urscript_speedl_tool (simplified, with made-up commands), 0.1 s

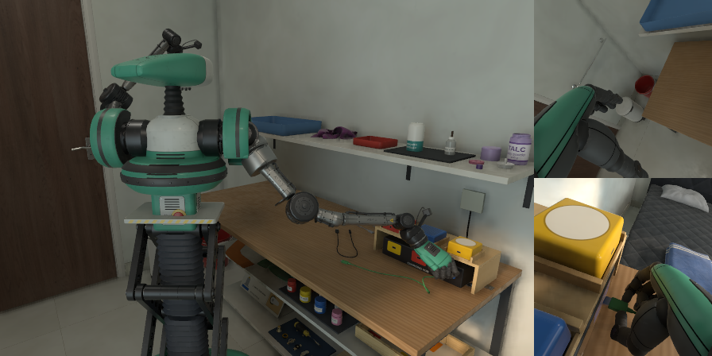R 565 600 1000, 32 92 22, 56 0 -83, 5, tips 18 32 106, 18 60 108, 6 44 67, -10 42 59, -21 41 54. L -364 10 1589, 0 100 0, -2 0 -100, 96, tips 15 12 123, 21 -106 124, 4 -106 125, -13 -107 122, -28 -104 102. Base. Camera 636, 0 26 97, 100 1 0

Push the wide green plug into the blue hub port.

right: speedl(in_tool([0.010, 0.000, 0.007, 0.00, 0.00, 0.00]), a=5)
right: rq_move(248)
right: set_thumb([0.000, 0.000, 0.000])
right: set_index([0.000, 0.000, 0.000])
right: set_middle([0.000, 0.000, 0.000])
right: set_ring([0.000, 0.000, 0.000])
right: set_little([0.000, 0.000, 0.000])
left: speedl(in_tool([0.000, 0.000, 0.000, 0.00, 0.00, 0.00]), a=5)
left: rq_move(0)
left: set_thumb([0.000, 0.000, 0.000])
left: set_index([0.000, 0.000, 0.000])
left: set_middle([0.000, 0.000, 0.000])
left: set_ring([0.000, 0.000, 0.000])
left: set_little([0.000, 0.000, 0.000])
set_base([0.000, 0.000, 0.00])
